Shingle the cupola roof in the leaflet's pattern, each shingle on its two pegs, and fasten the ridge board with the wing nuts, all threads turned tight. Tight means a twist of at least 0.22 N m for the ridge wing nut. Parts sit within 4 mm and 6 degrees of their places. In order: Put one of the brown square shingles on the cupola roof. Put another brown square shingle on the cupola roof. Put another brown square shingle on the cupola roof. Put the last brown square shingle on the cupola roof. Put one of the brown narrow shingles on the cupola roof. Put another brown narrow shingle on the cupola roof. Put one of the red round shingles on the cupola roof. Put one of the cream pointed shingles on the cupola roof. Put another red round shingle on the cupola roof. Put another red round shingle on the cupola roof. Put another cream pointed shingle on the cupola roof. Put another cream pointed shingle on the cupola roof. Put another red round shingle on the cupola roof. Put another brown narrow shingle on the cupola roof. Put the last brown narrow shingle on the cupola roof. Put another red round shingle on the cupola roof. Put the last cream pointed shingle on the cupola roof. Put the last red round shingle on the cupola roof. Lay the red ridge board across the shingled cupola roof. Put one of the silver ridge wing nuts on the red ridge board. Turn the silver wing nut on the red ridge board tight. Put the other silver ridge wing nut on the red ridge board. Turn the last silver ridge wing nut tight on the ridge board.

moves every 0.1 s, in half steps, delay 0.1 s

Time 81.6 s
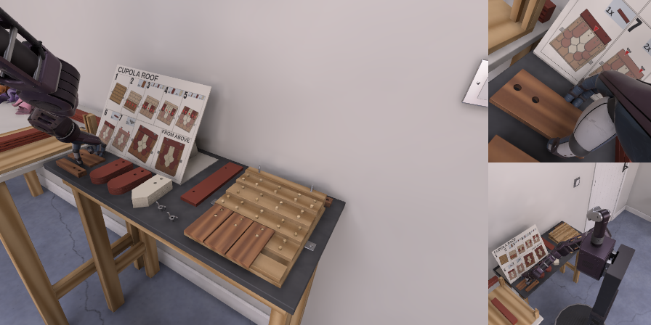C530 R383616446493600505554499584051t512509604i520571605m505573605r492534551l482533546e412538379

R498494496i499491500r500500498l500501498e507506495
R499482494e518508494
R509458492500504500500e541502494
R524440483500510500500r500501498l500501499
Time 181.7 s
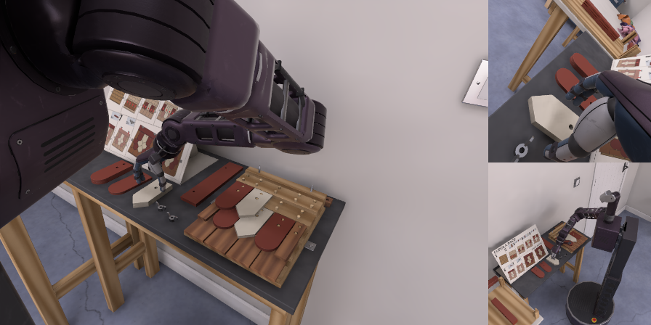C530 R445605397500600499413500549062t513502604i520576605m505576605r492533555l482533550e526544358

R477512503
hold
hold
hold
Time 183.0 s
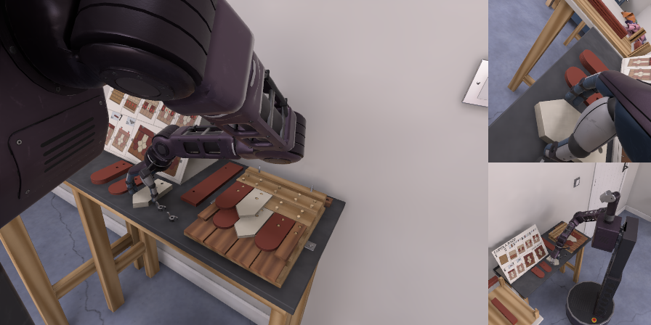C530 R441614397500600500413500549062t513502604i520576605m505576605r492533555l482533550e519550359

R499506498
hold
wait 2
Rt500505500i500495500m500495500
hold
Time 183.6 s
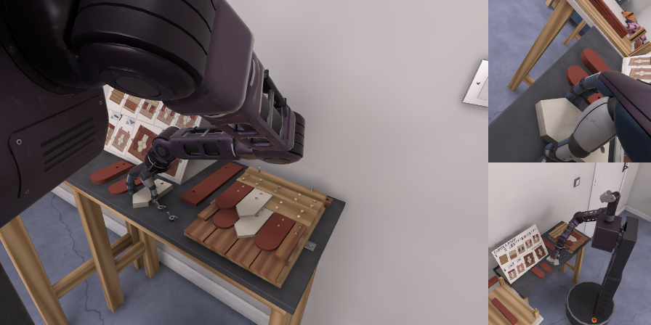C530 R441615397500600500413500549062t513502604i520576605m505576605r492533555l482533550e519550359

Rt500505500i500495500m500495500
Rt500505500i500495500m500495500
Rt500501500i501500500m500498500
Rt500505500i500498500
Rt500511500i500497500m500497500r500500498l500500498
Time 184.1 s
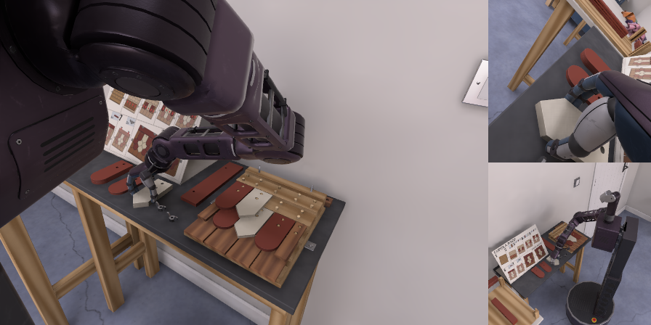C530 R441615397500600500413500549053t513506604i520571605m505571605r492533555l482533550e519550359

Rt500514500i499494500m500495500
Rr500500497l501500498
Rt501512499i499493500m500493499l501500498
Rr500500498
Rr500500498l500500498
R497494500r500500498l500500498
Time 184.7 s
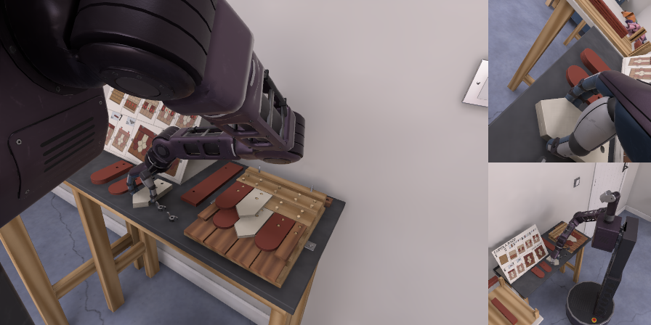C530 R441615397500600500413500549051t513508605i520571606m505571605r492533552l483533547e519550359

R497484500
R506466498r500500498l500500498
R518448493
R541436487
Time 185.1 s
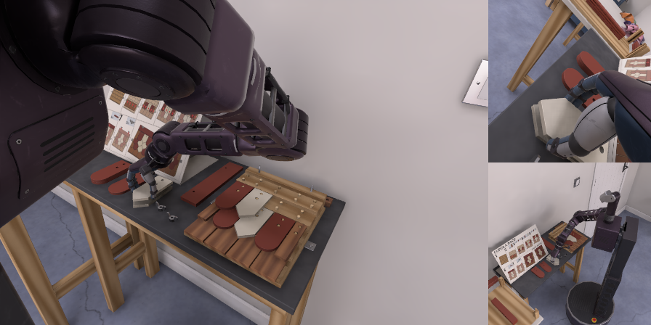C530 R442610397500600500413500549051t513508605i520571606m505571605r492533550l482533544e520549359

R568436479498500501500r500501499l500501499
R588452472497500503500
R599474469497502503500
R603488468494502502500
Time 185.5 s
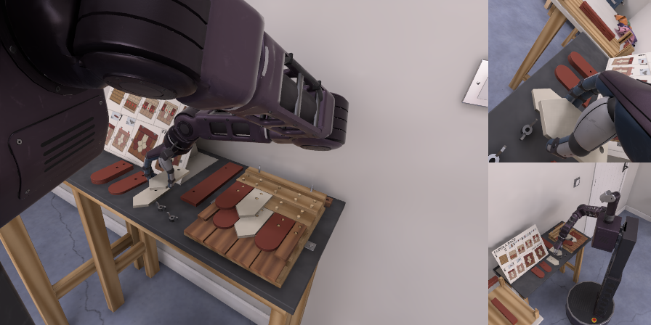C530 R457598393499600499413499549051t513508605i520571606m505571605r492534548l482534543e533540354

R603496468494502502500r499501499l500501499
R601498469494504502500
R603500471493504503500
R604502470493504503500
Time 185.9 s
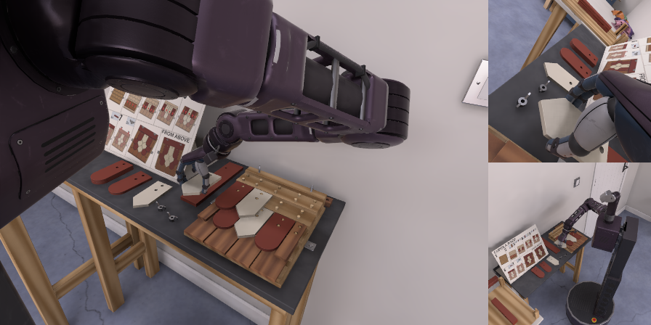C530 R479598386497600496414499551051t513508605i520571606m505571605r491535548l482535543e547531340

R604500470494504502500r500501499
R603500468494502502500
R601500469494502502500
R600502471
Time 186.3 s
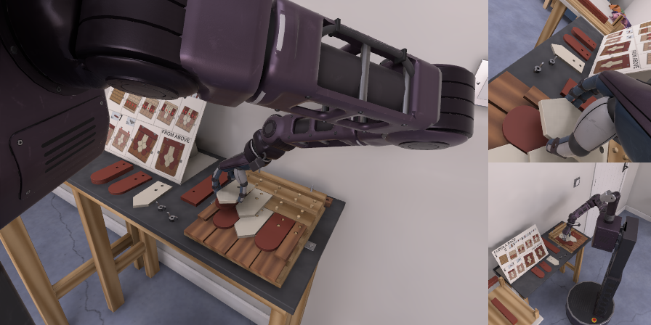C530 R501598380494599491415500553051t513508605i520571606m505571605r491536547l482535542e554524326

R598506472497502503500
R581510476
R557514482
R532514489499500498500
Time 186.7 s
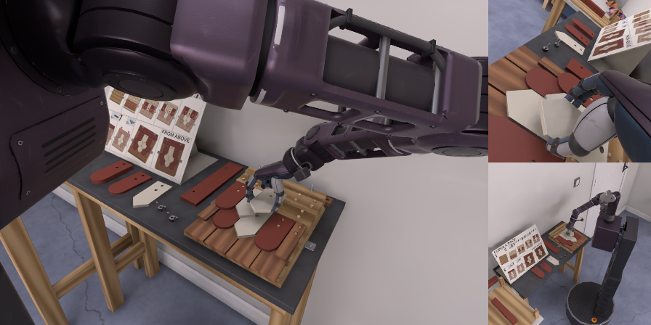C530 R520599374492599490416499554051t513508605i520571606m505571605r491536547l482535542e557520316

R513508497
hold
hold
hold
R497506500502500499500
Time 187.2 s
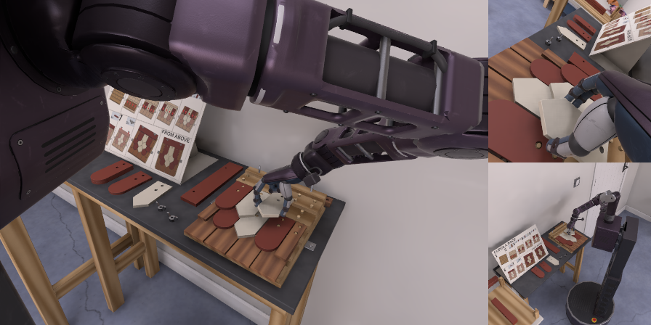C530 R523601373493599489416500554051t513508605i520571606m505571605r491536547l482535542e557520315

R497512500503500497500
R497512500502500496500
R497508500e501496507
R496508501
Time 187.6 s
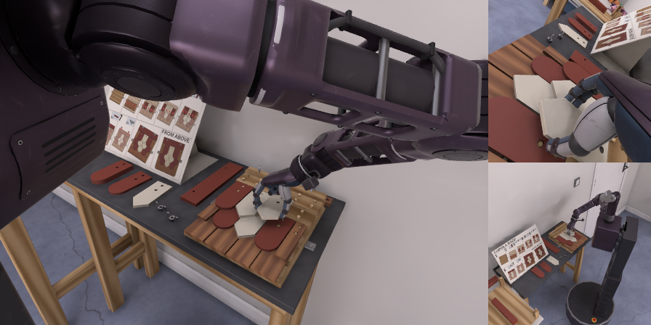C530 R523603373494599491416500554051t513508605i520571606m505571605r491536547l482535542e557521315

R497508500
R497506500
R497502500
hold
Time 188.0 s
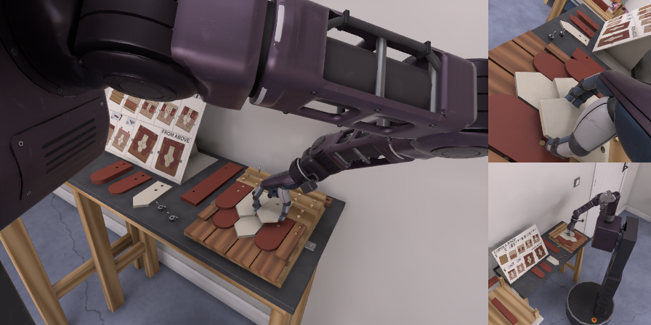C530 R523605373495599491416501554051t513508605i520571606m505571605r491536547l482535542e557521316

R497500500
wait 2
Rt500506500i500497500m500497500
Rt500501500i500501500m500500501
Rt500498500i500502500m500502500
Rt500496500i500504500m500505500
Rt500496500i500504500
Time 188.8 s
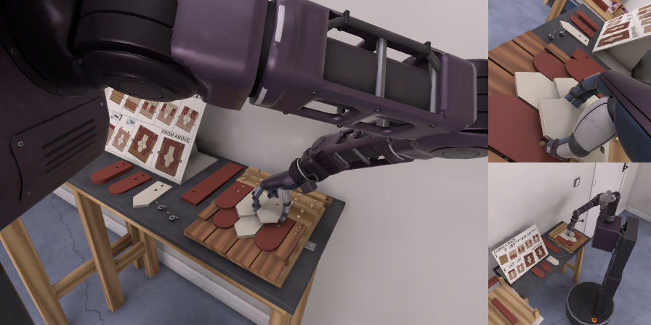C530 R523605373495599491416500554054t513506605i520572606m505572605r491536547l482535542e557521316

Rm500504500
hold
Rm500503500
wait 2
R498494501
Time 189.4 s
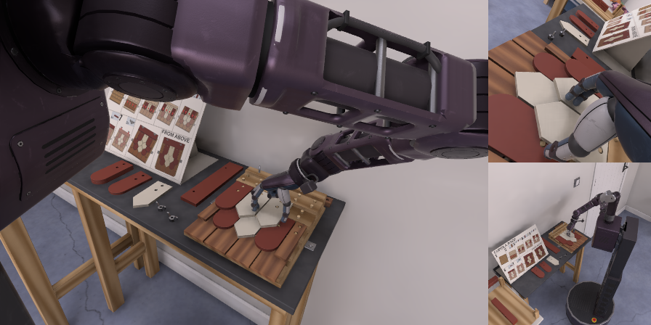C530 R522605373495599491416501554062t513502605i520576606m505577605r491536547l482535542e557521316

R498484501
R491476502r500500501l500499502
R479472506m500499500r500499503l500498504
R457478514i500501500r500498506l500499503
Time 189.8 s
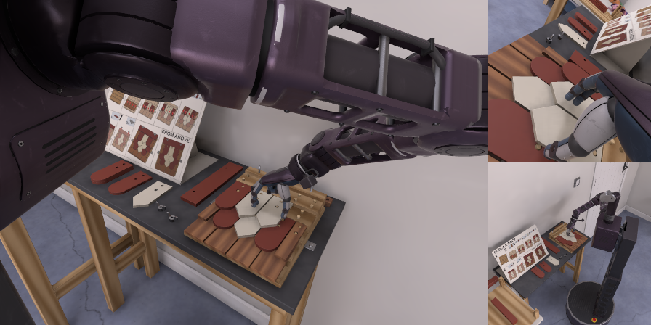C530 R522601374495599491416501554062t513502605i520576606m505578605r491535547l482534543e557520315

R431488525502500499500l501499505
R408496533r500500503
R399500538503502500500r500501503
R397500538503502500500r500500502
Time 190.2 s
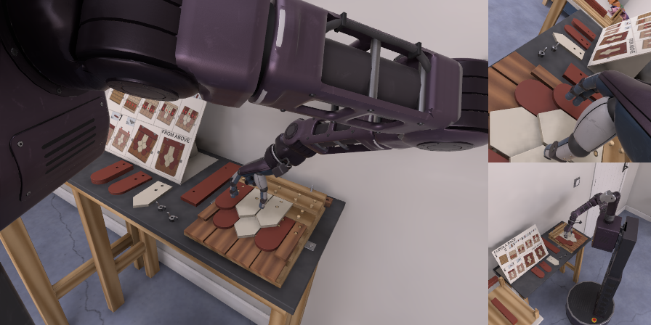C530 R507599379495600492416501555062t513502605i520577606m505577605r491534553l482533549e556521321

R395498536503502497500l500500501
R394498537503502497500r500500501
R395500536504504499500r500500501e464528570
R397500535504504499500
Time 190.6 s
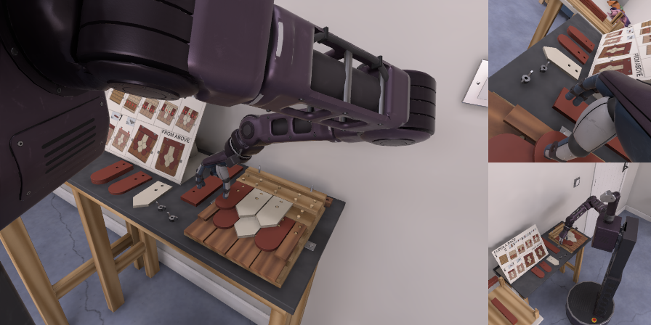C530 R486599387496600493417501556062t513502605i520577606m505577605r492534555l482533550e551527335

R395498536506504498500
R398498536505504496500
R398498536503504497500
R398498536504504499500
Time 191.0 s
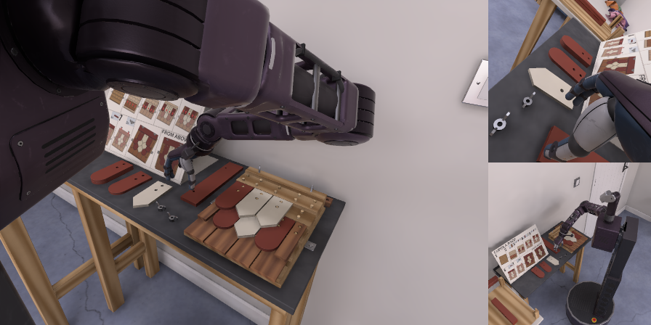C530 R464599395498600496418501558062t513502605i520577606m505577605r492534555l482533550e540535349

R397500535504502499500
R395502536503502497500
R397508538503502497500
R398520536504502499500e406526546
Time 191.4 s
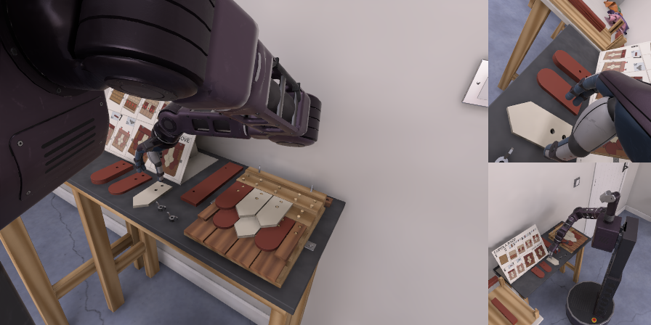C530 R443600403499600498419501559062t513502605i520577606m505577605r492534555l482533550e524542361

R400536535
R415540528
R438532519502500499500
R468520511
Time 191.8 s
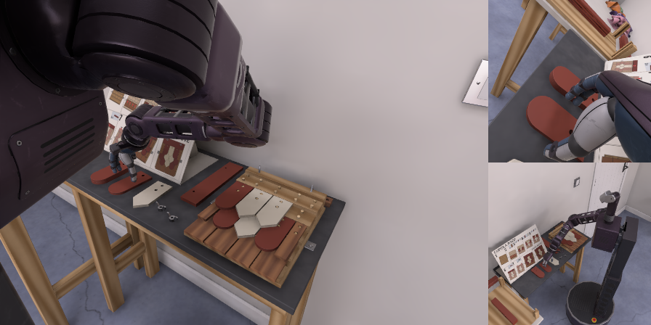C530 R424606410500600499420500560062t513502605i520577606m505577605r492534555l482533550e505548369

R487508503
R497502500
hold
hold
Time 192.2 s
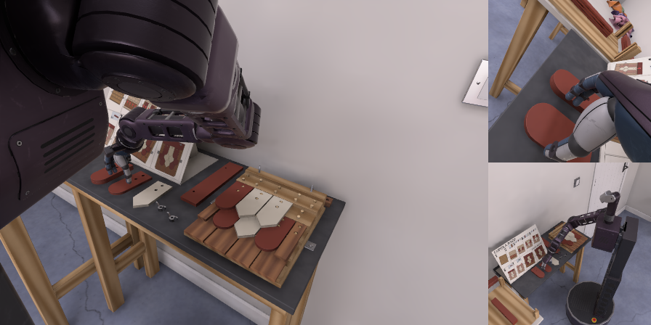C530 R422608411500600500420500560062t513502605i520577606m505577605r492534555l482533550e500549370

hold
hold
R502500499
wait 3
R497512500t500503500m500498500
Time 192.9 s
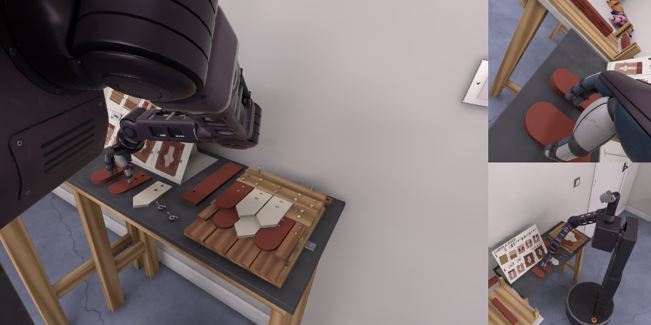C530 R422608411500600500420500560062t513502605i520577606m505577605r492534555l482533550e500549370

R497524500500502500500t500508500i500497500m500496500r500500498l500500499
R499524498t500502500i500499500m500499500r500499500l501500500
R499516498t500498500m500501500r500500501
R499514498i500501500r500500501l500500501
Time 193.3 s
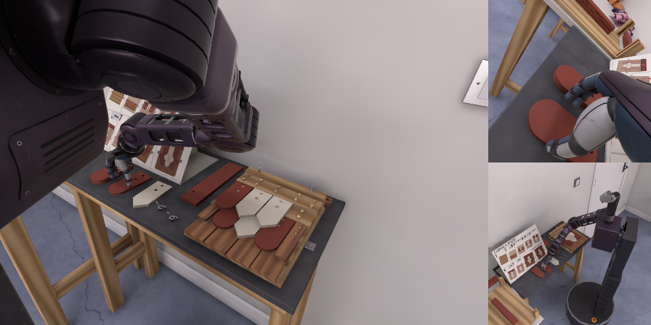C530 R422612411500600500420500560055t513507605i520575606m505574605r492534555l482533549e499551369

R499516498t500497500
R499516498
R497512500
R497508500
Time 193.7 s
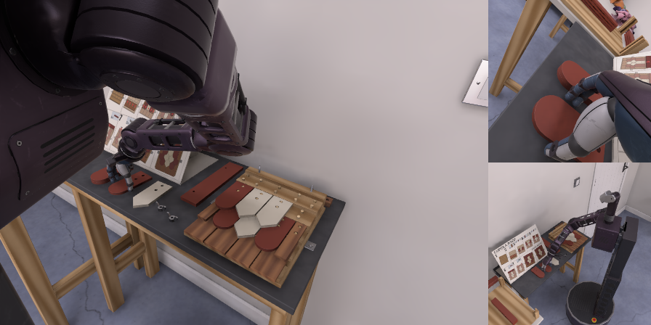C530 R422615411500600500420500560060t513503605i520576606m505576605r492534556l482533550e498552368

R499506498
hold
hold
Rt500504500i500496500m500495501
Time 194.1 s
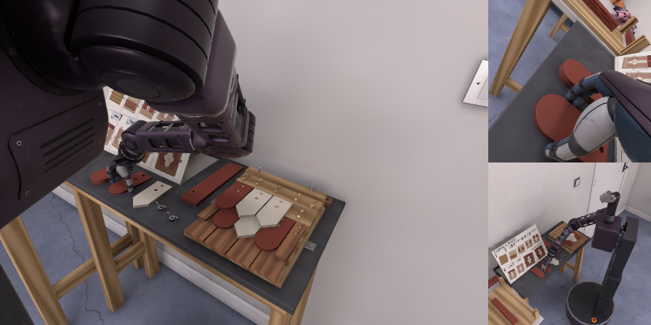C530 R422616411500600500420500560061t513503605i520576606m505576605r492534556l482533550e497553368

hold
R500504500i500496500
Rt500504500i500496500m500495500
Ri500496500m500495500
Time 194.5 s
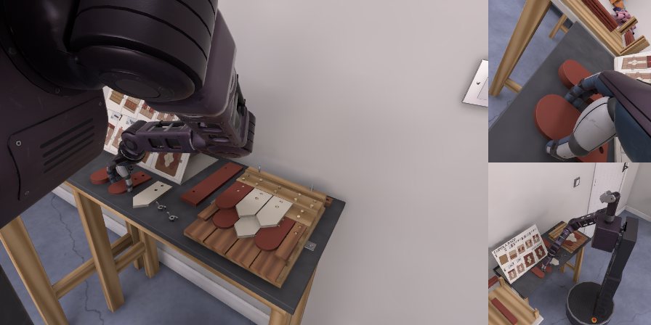C530 R422616411499600500420499560055t513506605i520572606m505574605r492534556l482533550e497553368

Rt500499500i500501500m500499500
Rt500504500i500499500m500499500r500500499l500500499
Rt500509500i500496500m500497500r500500498l501500498
Rt500512499i500494499m500495499r500500497
Rl501500498
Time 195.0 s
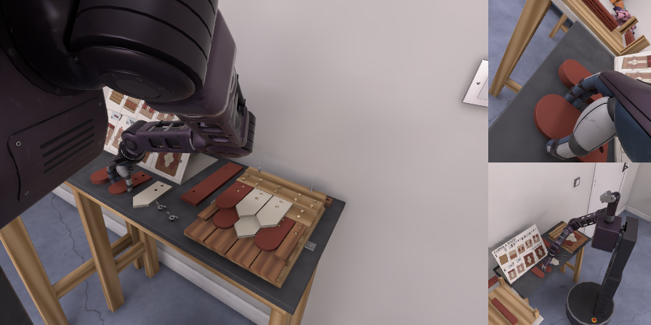C530 R422616411500600500420500560053t513507605i520572606m505573605r492534554l482533549e497553368

R499504498t501512499i499493500m500494500r500500498l501500498
Rt501513499i499492500m500494500r500500498
Rr500500498l500500498
hold
R499498498r500500498l500500498
R499490498
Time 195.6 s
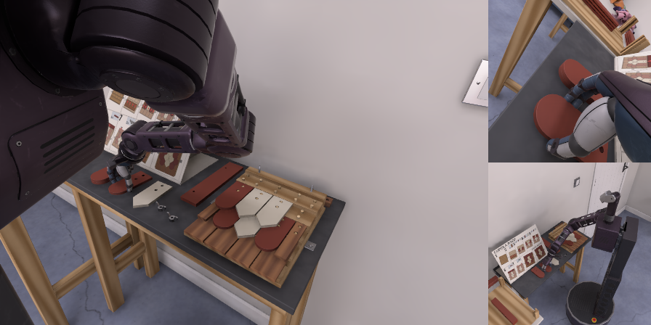C530 R422616411500600500420500560051t513508605i520571605m505571605r492533551l482533546e497553368

R503472497r500500498l500501498
R513452494
R534438485e554468503
R559432475r500501499l500501499e577462494
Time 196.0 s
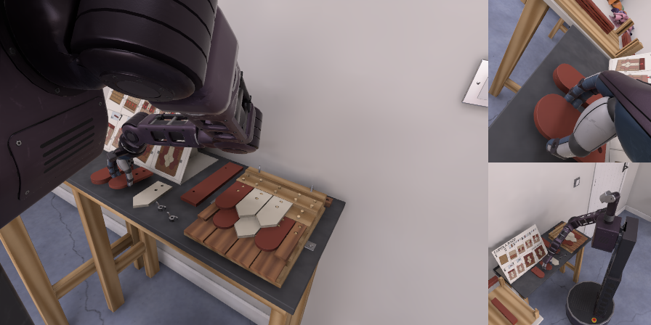C530 R424609410500600500420500560051t513508605i520571605m505571605r492533549l482534544e500551368

R579440467498498501500e593462481
R591458463e596468469
R595474462
R594490460496498501500r500501499
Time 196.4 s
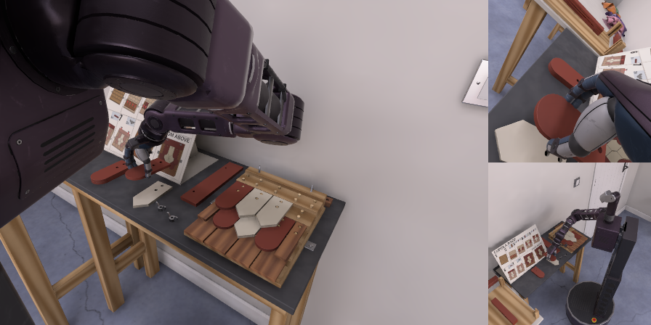C530 R441598404499600500420499560051t513508605i520571605m505571605r492534548l482535543e518544365

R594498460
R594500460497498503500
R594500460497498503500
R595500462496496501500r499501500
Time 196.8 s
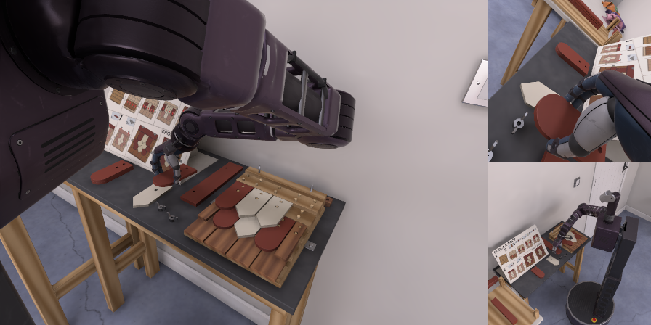C530 R461598395498600498419499559051t513508605i520571605m505571605r492535547l482535543e535539353

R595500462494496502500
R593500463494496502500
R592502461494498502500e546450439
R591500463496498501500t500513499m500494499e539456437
